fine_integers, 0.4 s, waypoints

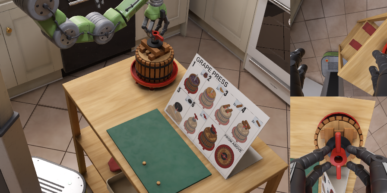R 549 -430 255, -1 0 -100, 88 -47 0, 30, tips 18 -23 146, 18 23 146, -18 24 147, -18 -24 147. L 619 -55 283, 0 0 -100, 0 -100 0, 126, tips 18 74 147, 18 -74 147, -18 -74 147, -18 74 147. Base. Camera -827 -943 1328, 66 27 -71, 38 -92 1
54891,-42969,25520,26893,16234,-101,3026,1829,-2306,14640,1842,2320,14639,-1842,2373,14678,-1842,-2395,14665,61936,-5450,28251,-31406,-9,28,12610,1842,7401,14657,1842,-7408,14653,-1842,-7408,14653,-1842,7409,14653,0,0,0

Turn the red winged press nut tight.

54891,-42969,28120,26850,16309,-63,2852,1851,-2232,14660,1842,2220,14639,-1842,2273,14678,-1842,-2195,14665,61897,-5429,28263,-31413,-7,10,12610,1842,7402,14656,1842,-7410,14652,-1842,-7410,14652,-1842,7410,14652,-18,39,1
